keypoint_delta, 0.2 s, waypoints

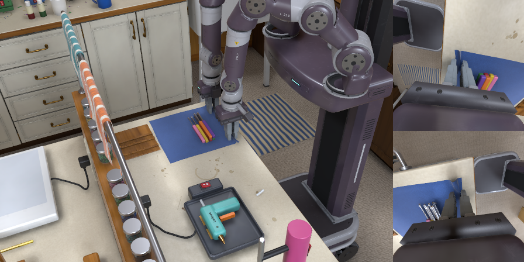R 15 967 1276, 0 100 0, 92 0 38, 14. L 76 967 1125, 0 100 0, -93 0 -38, 13. Base. Camera 1780, -3 64 77, 100 4 0

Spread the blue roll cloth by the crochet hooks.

R499502499504500502495500499 L498502499505499502497499499 B500500500
